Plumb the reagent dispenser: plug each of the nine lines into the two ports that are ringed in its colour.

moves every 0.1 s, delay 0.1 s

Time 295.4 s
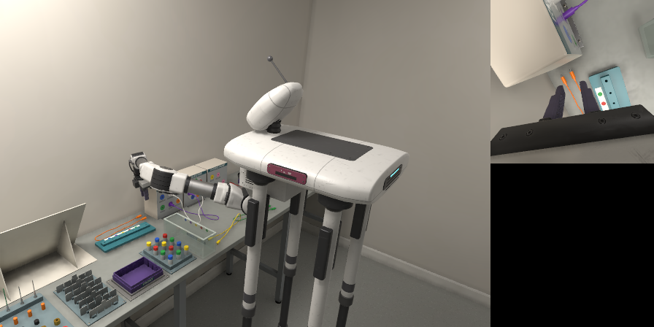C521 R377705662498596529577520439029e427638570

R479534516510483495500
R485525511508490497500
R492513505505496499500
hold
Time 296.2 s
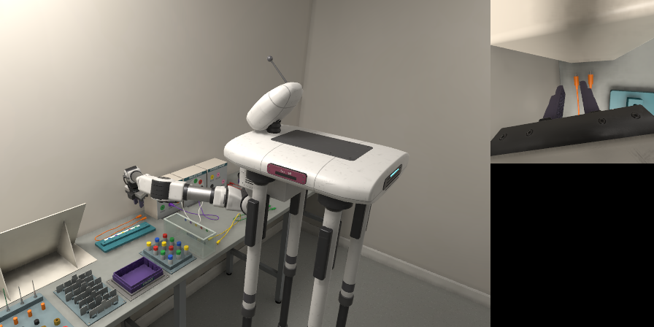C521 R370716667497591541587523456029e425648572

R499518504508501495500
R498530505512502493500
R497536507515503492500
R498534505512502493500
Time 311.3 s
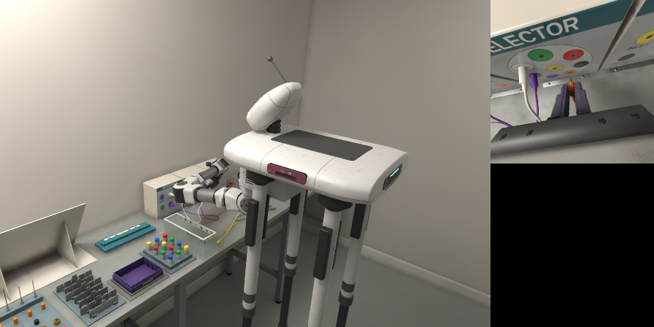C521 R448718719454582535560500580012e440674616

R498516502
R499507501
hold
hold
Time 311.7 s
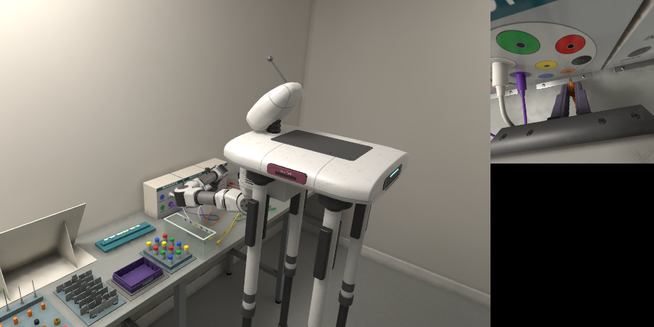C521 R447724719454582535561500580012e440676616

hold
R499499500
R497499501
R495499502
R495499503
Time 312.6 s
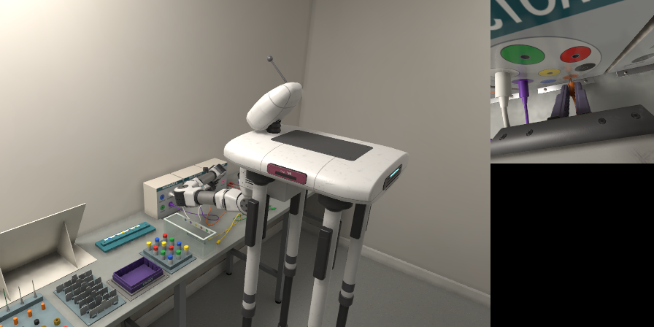C521 R444724721454582535561500580012e440676616

R496500504
R495500504501500501500
R494500505
R493500505
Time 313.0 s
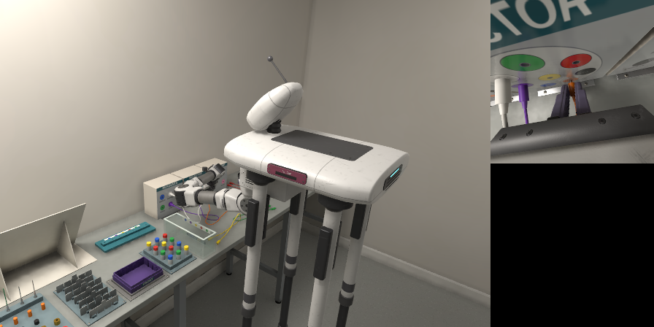C521 R443724722454582535561500579012e440675616

R492500506
R491500507501500501500
R492500506
hold
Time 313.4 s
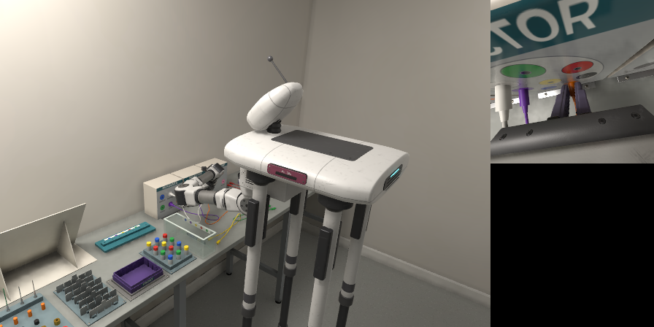C521 R442724722455582535561500579012e441675617

hold
R497500503
R500499500502500502514
R501499500
hold
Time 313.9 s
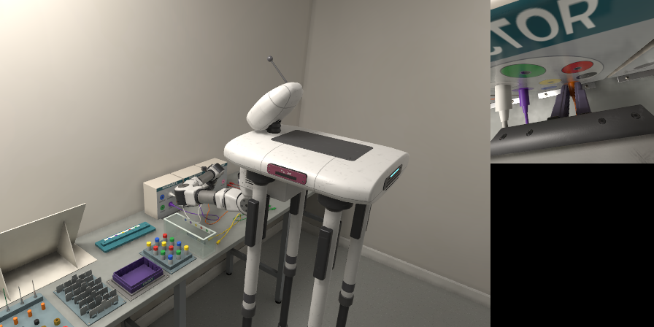C521 R442724722454582535561500579012e440675617

hold
R500501500500500500500
R500501500
hold
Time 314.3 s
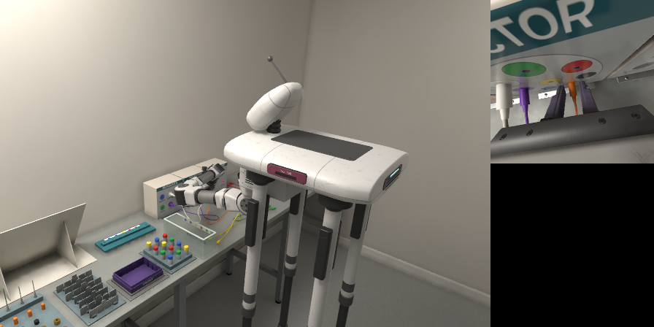C521 R442723723454581536561500579026e440675617

hold
R503496497500500500503
R507491494
R514485491500502499500
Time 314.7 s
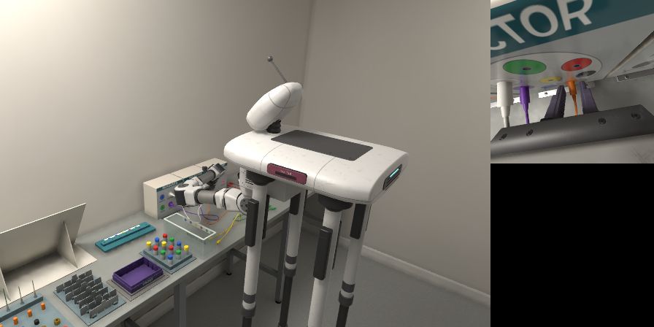C521 R444722721454581536561500579026e440674616

R521481489499507499500e495496494
R531483489497517498500e494497492
R540488492496527496500
R548494495494537495500
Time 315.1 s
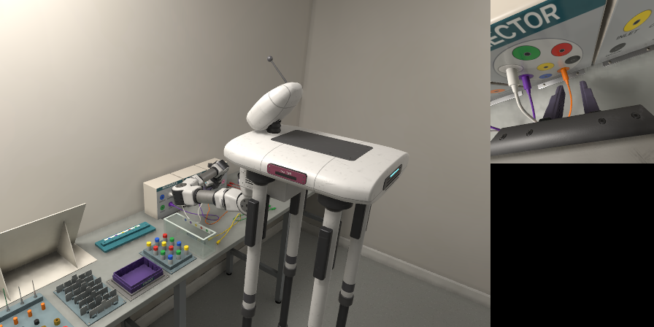C521 R456715718465584542577500564029e438672613

R553498497492544496500e497495497
R556500498491548497500e502495505
R556501498490549498500e506496511
R554500498491547500500e510493518
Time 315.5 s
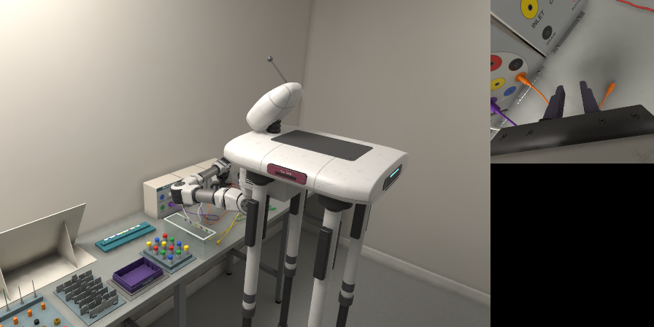C521 R481715718502591542600500495029e438670614

R549501498492542501500e513495521
R538500499494532501500
R525500499496522501500
R512500499498512501500
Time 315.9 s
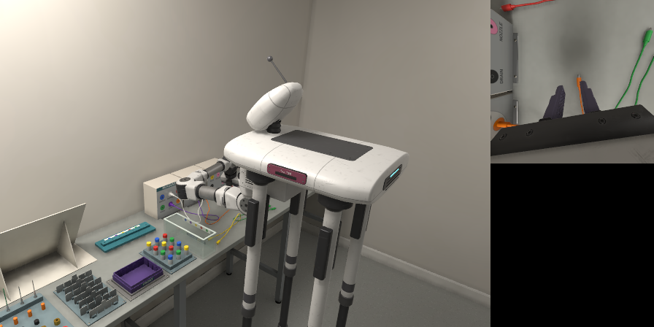C521 R495715719516594531589500455029e442668622

R504500499
hold
hold
R500509500505500497500e494508490
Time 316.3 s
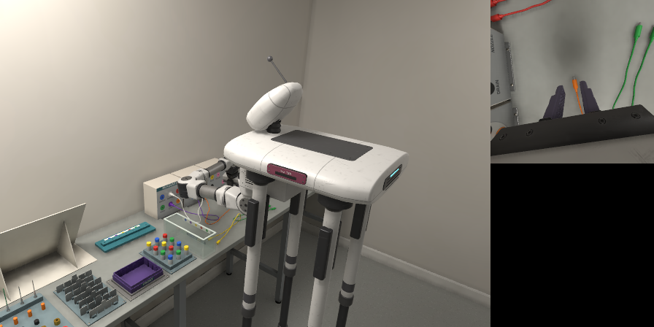C521 R496715718516594530589500454029e443668623

R500520500511501493500e487512479
R500532499517501489500e480512467
R501537499520501487500e480511464
R502533497516501489500e486510472
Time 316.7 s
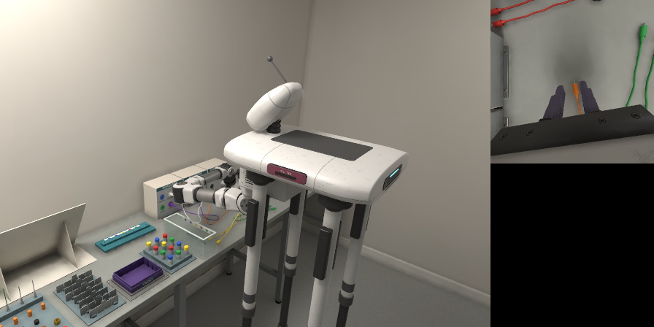C521 R496726718527583550588500453029e437672611

R501525498509501494500e494509485
R500516499504501498500e498505494
R500511500501500499471e500503499
R500506500500500500500
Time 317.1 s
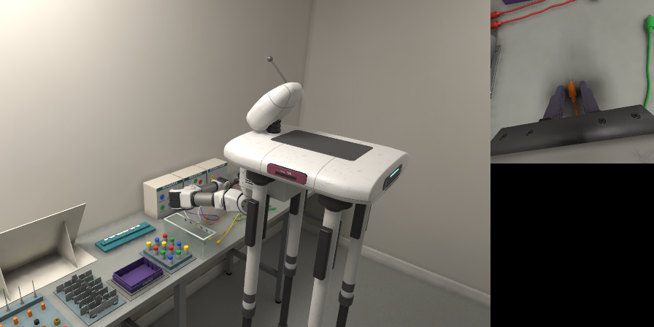C521 R496734718531576556588500452029e435675607

hold
hold
hold
hold
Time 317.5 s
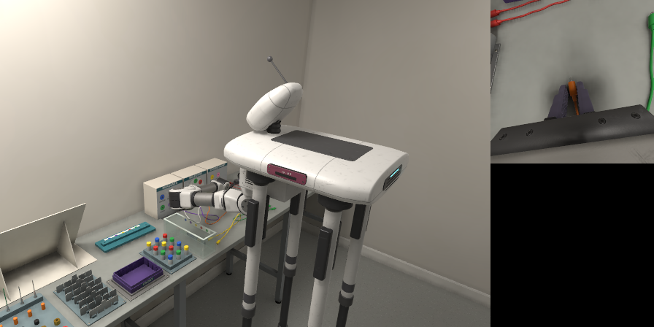C521 R495734718531576557588500452012e435675607

hold
hold
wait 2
R501495500
R500487500
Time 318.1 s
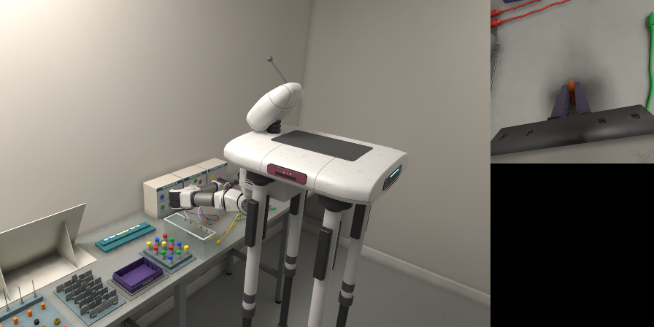C521 R496734718531577556588500452012e435675607

R496474499500497500500
R491464496500493500500
R482455492500486500500
R473452489500478500500
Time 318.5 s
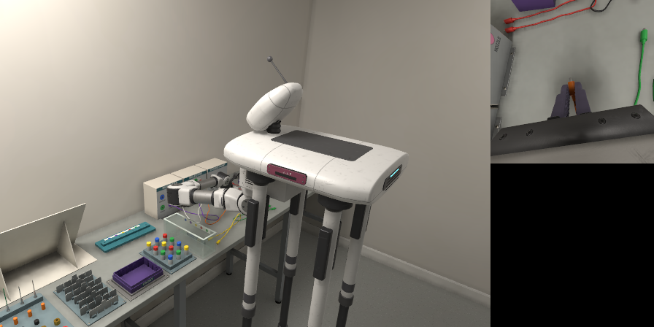C521 R492720716525577559592500461012e432667604

R464452486500472500500e489479479
R458457483500469500500
R451468479500468500500
R446481476500467500500
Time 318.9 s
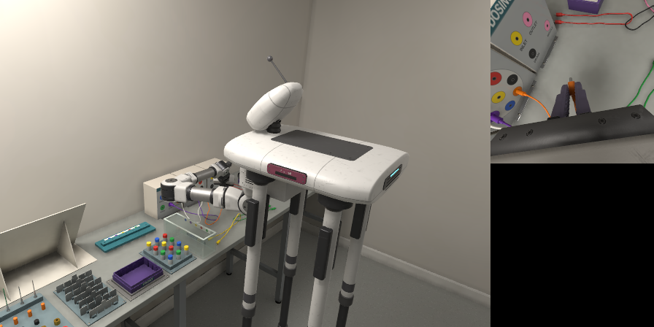C521 R476703708499576564600500502012e428659594

R442491474499467500500
R439497474499467500500e493499474
R438500473499467501500e495500478
R439502473500468501500e496502479
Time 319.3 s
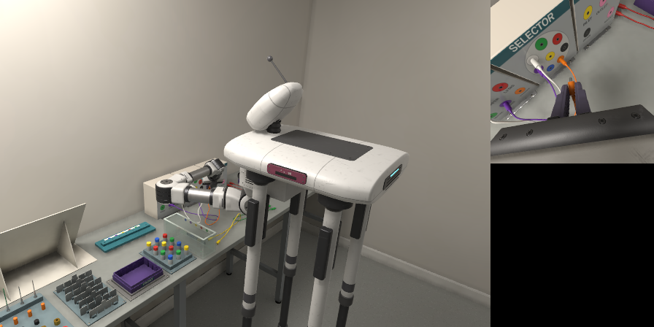C521 R452700695470577557588499547012e426657584

R442504475500470501500
R446506478499473500500
R458512486499480500500
R469518494500487500500
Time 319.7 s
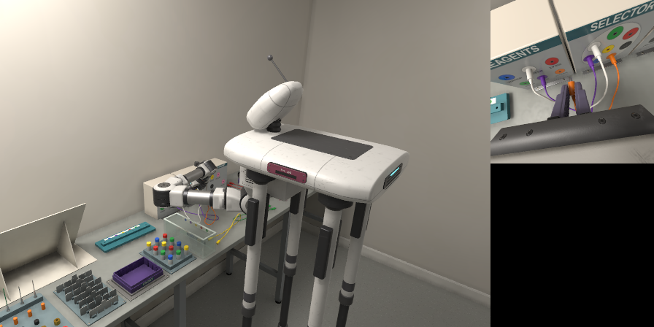C521 R431703685452577542565500576012e425658578

R481525502500494501500
R488528507
R493529508500500500500e502517505
R494527506e502518503
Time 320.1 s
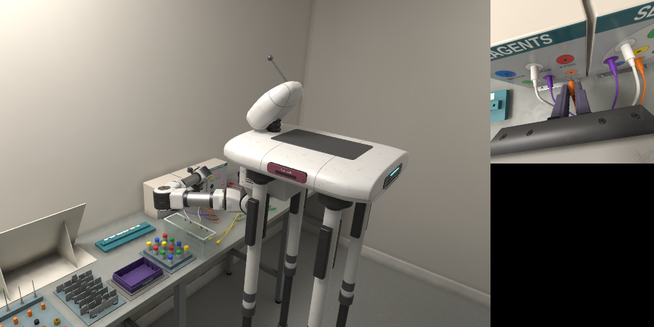C521 R424714687449577539561500580012e426663579

R496521503
R498513502
R499507501
hold
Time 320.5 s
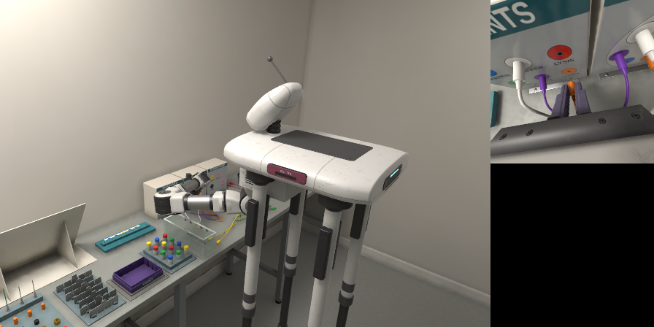C521 R423720688449577539560500580012e426667580

hold
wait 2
R498499501
R496500502
R495500504
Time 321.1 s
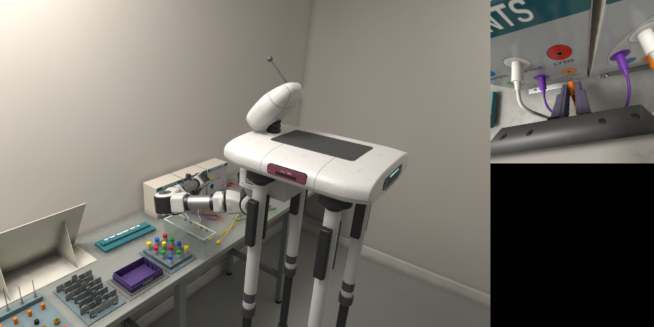C521 R422720688449577539560500580012e426667580

R496500504
R496499504
R496500504
R495500504
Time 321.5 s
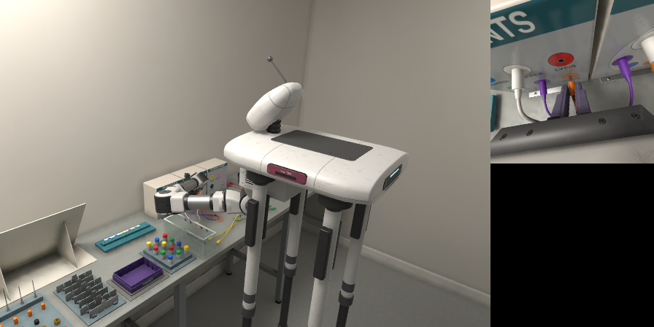C521 R420720690449577539561500580012e426667581

R495500504
R495500504
R494500505
R493500506
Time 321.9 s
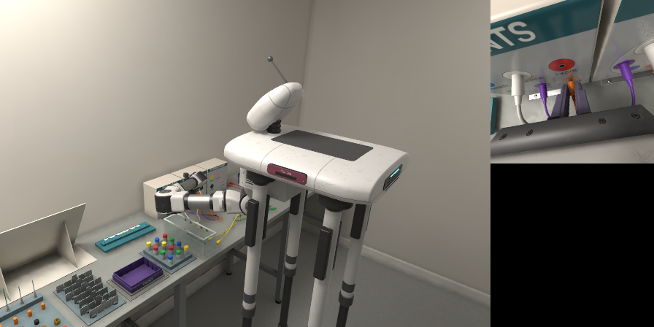C521 R419720690450577538560500580012e427666582

R492500507
R492500507
R493500506
hold
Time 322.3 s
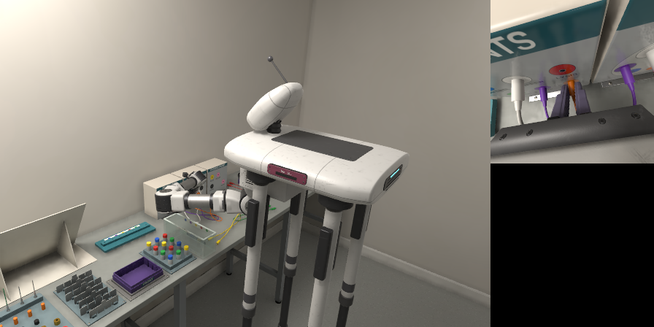C521 R418720691450578538560500580012e427666582

hold
R497500502
R500500500502500502514
R501500499501500501500
hold
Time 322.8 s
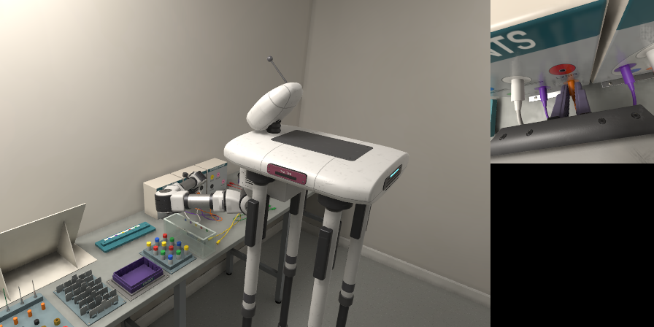C521 R418720691449577539560500580012e426666582

hold
hold
hold
hold
hold
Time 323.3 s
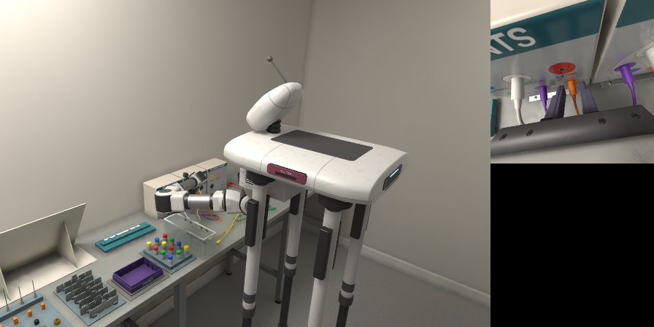C521 R419720691449577539560500580026e426666582

R503496497500500500503
R507491494
R514485489500497500500e499496497
R521482485499493499500e500497502
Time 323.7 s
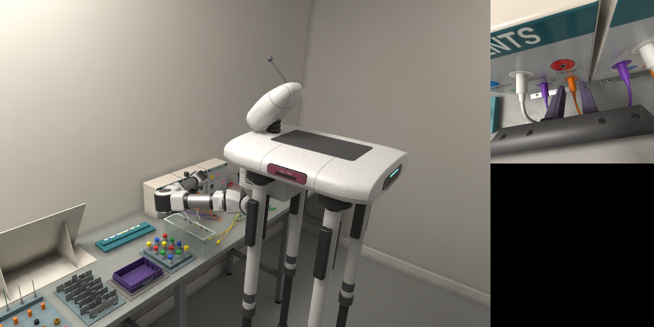C521 R422717688449577538559500580029e426665581

R530483481498483497500
R538486479497473496500
R545491477496462494500e510488546
R549495476496455492500e514468553
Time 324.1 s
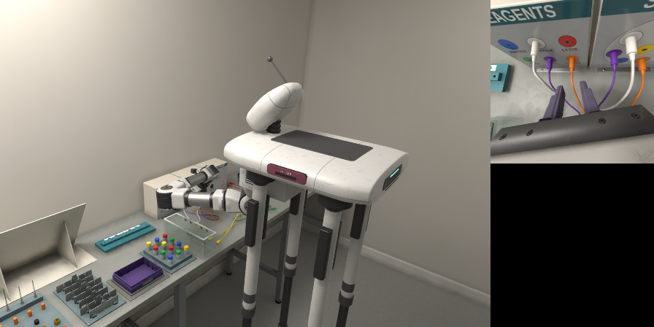C521 R437712681444581517528499596029e428663592

R550495476498451491500
R550495476500451491500e519450541
R551497475501451491500e520434532
R549493475503450492500e521432522
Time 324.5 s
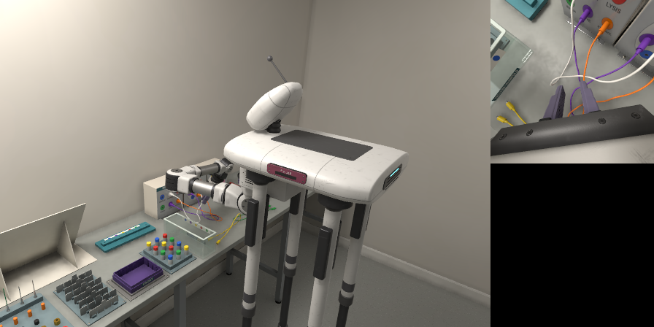C521 R458710672456588483462499592029e434643609

R550495476504452492500e514461511
R545496479505456493500e505483502
R535497485504466494500
R524498490503477496500
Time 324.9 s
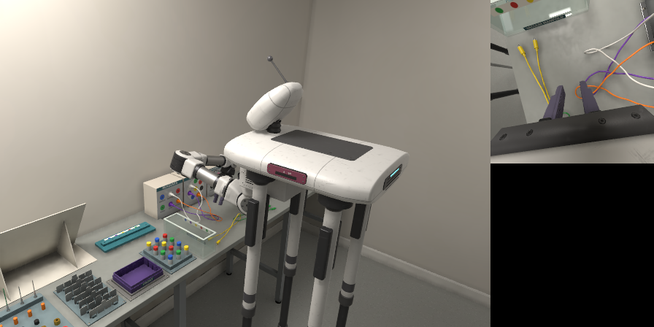C521 R477708665480593470416500555029e438634612

R512499495502488498500
R504500498
hold
hold
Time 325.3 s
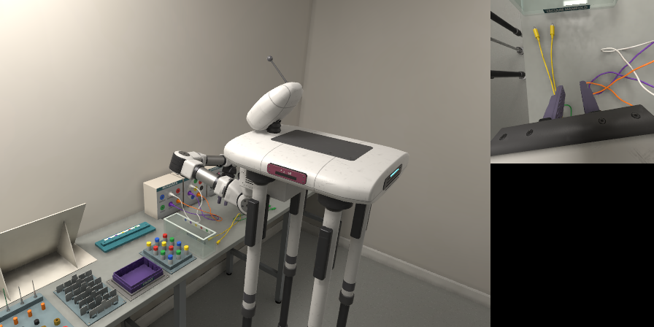C521 R480708664485594469411500546029e437634611

hold
B500498500
B500495500
B500492500
B501490500
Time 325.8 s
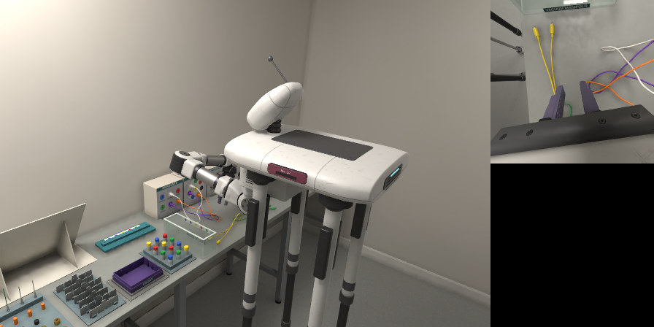C521 R481708665485594469411500546029e438634612

B501488500
B501486500
B501483500
R501500500 B501481500
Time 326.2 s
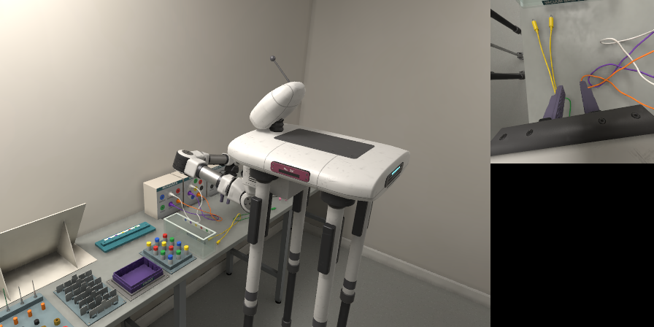C521 R484708670485594470411500546029e441634617

B501479500
B501477500
B501474500
B501472500
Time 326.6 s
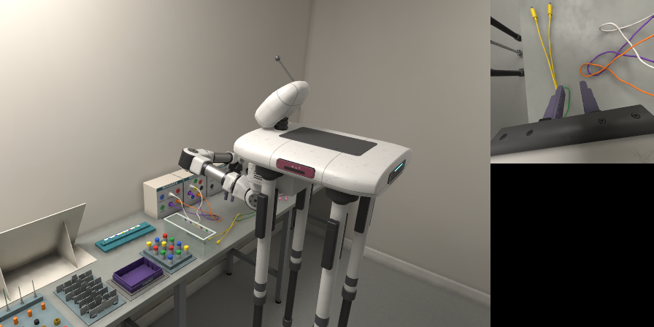C521 R490708677485594470411500546029e447634625

B502470499
B502468499
B502466500
B502464500
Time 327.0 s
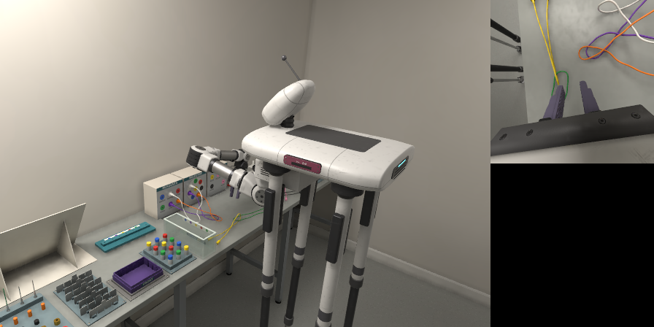C521 R498708690485594469411500546029e454634636

B502463500
B502461500
B502460500
B502458500
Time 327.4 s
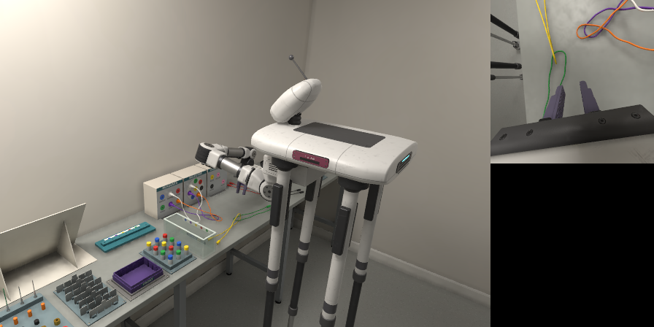C521 R506708702485594470411500546029e463634649

B502457500
B503456500
B503455499
B502454499
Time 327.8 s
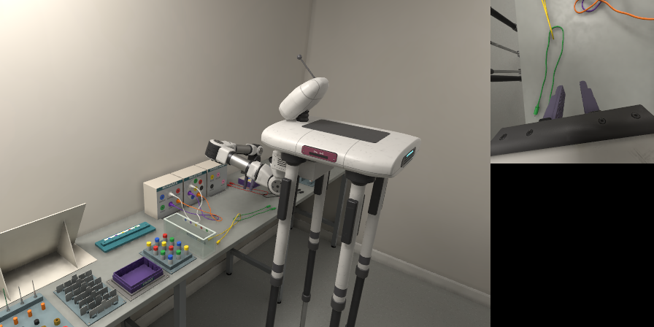C521 R516708717484594470411500546029e473634665

B502454500
B502453500
B503452500
B503452500
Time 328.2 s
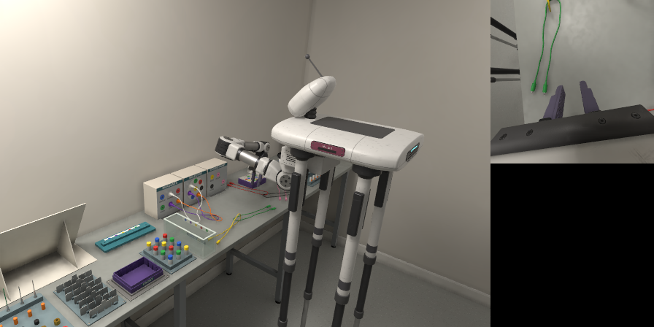C521 R528708733484594470411500546029e485634681

B503452500
B502451500
B502451499
B503451499
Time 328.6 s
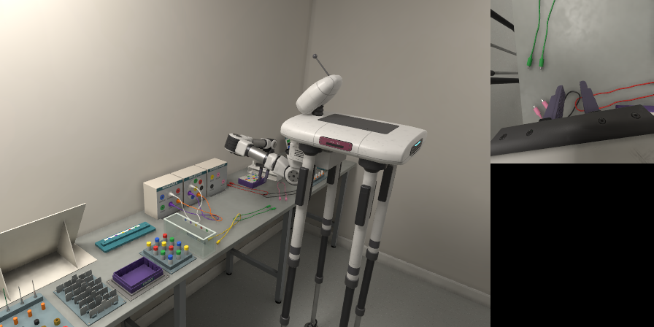C521 R539708750484594470411500546029e496634697

B503452500
B503452500
B502453500
B502453500
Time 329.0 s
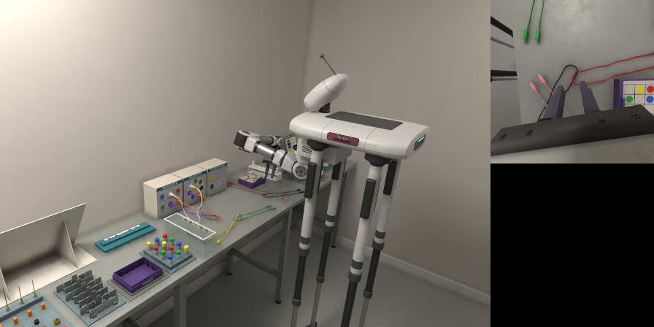C521 R550708766484594470411500546029e507634714

B502454500
B503455500
B503456499
B502457499
